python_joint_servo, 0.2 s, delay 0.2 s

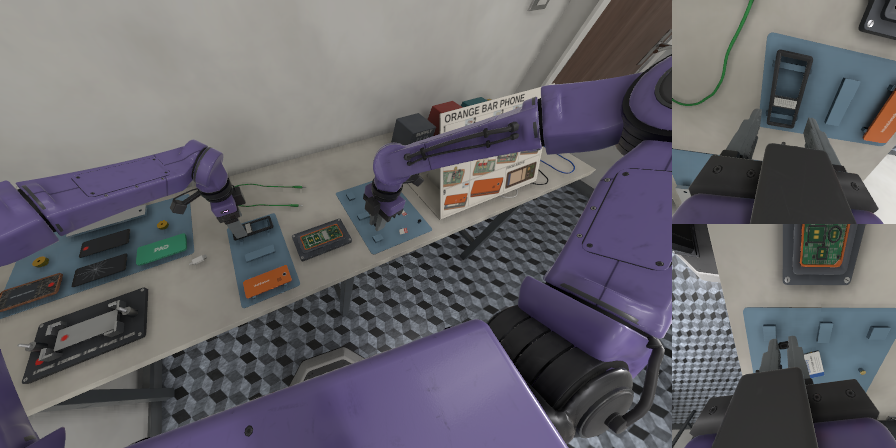R joints 146 38 22 119 -42 -61 -47, 437 -243 901, 0 0 -100, 95 30 0, 14. L joints 112 29 59 87 86 85 123, 549 132 904, 0 0 -100, -99 -12 0, 62. Torso joints 705. Base. Head -17 54. Camera 118 -23 1412, 56 -17 -81, -29 -96 0
right.servo_j([2.551, 0.660, 0.376, 2.084, -0.741, -1.070, -0.818])
right.gripper.move(0.014)
left.servo_j([1.949, 0.501, 1.032, 1.526, 1.507, 1.486, 2.140])
left.gripper.move(0.062)
torso.move(0.705)
base.move(0.000, 0.000, 0.000)
head.move(-0.299, 0.950)

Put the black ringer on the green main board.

right.servo_j([2.425, 0.366, 0.566, 1.972, -0.605, -1.001, -0.544])
right.gripper.move(0.011)
left.servo_j([1.949, 0.501, 1.032, 1.528, 1.507, 1.485, 2.142])
